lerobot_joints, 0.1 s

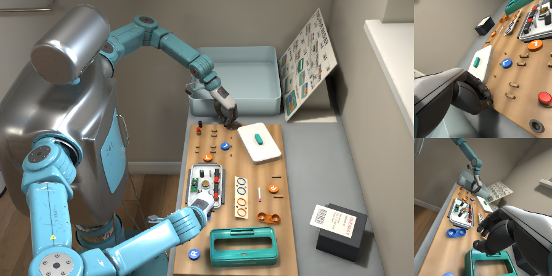R joints 110 74 -117 121 120 -32 -40, 420 -203 130, 0 25 -97, 42 88 23, 19, tips 15 30 124, 24 64 125, 6 64 126. L joints 60 73 -69 116 63 -44 16, 474 295 51, 0 0 -100, -86 51 0, 4, tips 14 -35 124, 24 -55 125, 6 -53 125. Torso joints 267. Base. Camera 513 -891 1067, -7 73 -68, 100 5 -5
{"right_j1.pos": 110.0, "right_j2.pos": 74.1, "right_j3.pos": -117.1, "right_j4.pos": 120.6, "right_j5.pos": 120.3, "right_j6.pos": -31.5, "right_j7.pos": -40.2, "right_grip.pos": 20, "right_thumb_x.pos": 15.1, "right_thumb_y.pos": 29.8, "right_thumb_z.pos": 124.2, "right_index_x.pos": 23.7, "right_index_y.pos": 64.0, "right_index_z.pos": 125.3, "right_middle_x.pos": 6.3, "right_middle_y.pos": 63.9, "right_middle_z.pos": 125.5, "left_j1.pos": 60.5, "left_j2.pos": 73.5, "left_j3.pos": -69.3, "left_j4.pos": 115.8, "left_j5.pos": 63.4, "left_j6.pos": -43.7, "left_j7.pos": 16.3, "left_grip.pos": 4, "left_thumb_x.pos": 14.5, "left_thumb_y.pos": -35.3, "left_thumb_z.pos": 124.1, "left_index_x.pos": 24.2, "left_index_y.pos": -54.9, "left_index_z.pos": 125.5, "left_middle_x.pos": 5.6, "left_middle_y.pos": -53.4, "left_middle_z.pos": 124.5, "t1.pos": 267.5, "forward.pos": 0.0, "left.pos": 0.0, "turn_left.pos": 0.0}

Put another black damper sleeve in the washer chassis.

{"right_j1.pos": 110.0, "right_j2.pos": 74.1, "right_j3.pos": -117.1, "right_j4.pos": 120.6, "right_j5.pos": 120.3, "right_j6.pos": -31.5, "right_j7.pos": -40.2, "right_grip.pos": 20, "right_thumb_x.pos": 15.2, "right_thumb_y.pos": 30.0, "right_thumb_z.pos": 124.7, "right_index_x.pos": 23.5, "right_index_y.pos": 64.2, "right_index_z.pos": 125.4, "right_middle_x.pos": 6.3, "right_middle_y.pos": 63.8, "right_middle_z.pos": 125.5, "left_j1.pos": 61.9, "left_j2.pos": 74.1, "left_j3.pos": -68.3, "left_j4.pos": 117.2, "left_j5.pos": 65.0, "left_j6.pos": -45.8, "left_j7.pos": 16.3, "left_grip.pos": 0, "left_thumb_x.pos": 16.3, "left_thumb_y.pos": -47.6, "left_thumb_z.pos": 120.3, "left_index_x.pos": 22.4, "left_index_y.pos": -47.5, "left_index_z.pos": 122.7, "left_middle_x.pos": 5.9, "left_middle_y.pos": -49.5, "left_middle_z.pos": 122.4, "t1.pos": 267.5, "forward.pos": -0.1, "left.pos": -0.1, "turn_left.pos": 0.0}
